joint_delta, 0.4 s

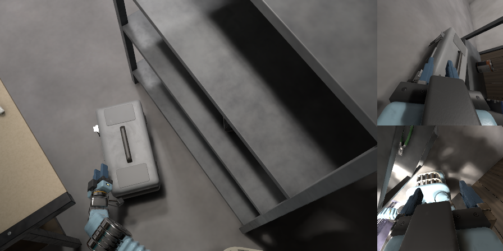R joints -14 12 15 61 -23 115 20, 424 -202 839, 0 0 -100, 0 -100 0, 94. L joints 64 59 -3 85 -57 -47 54, 464 690 225, 84 27 -47, 52 -62 58, 33. Torso joints 138. Camera 163 321 1743, 34 3 -94, 17 -98 3

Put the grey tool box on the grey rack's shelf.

L401471462553628522266517
